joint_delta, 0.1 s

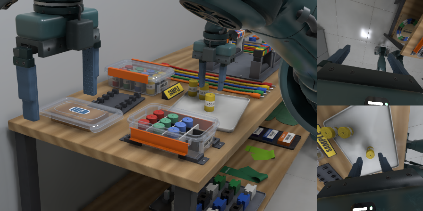R joints 112 56 -121 106 -81 75 -44, 444 -278 833, 0 1 -100, -100 -1 0, 46. L joints -19 119 28 104 118 -89 26, 396 380 1000, 0 0 -100, 0 -100 0, 110. Torso joints 281. Base. Camera 3 802 1213, 46 -81 -36, -86 -50 4

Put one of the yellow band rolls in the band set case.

R477498494500482478506494 B500500500
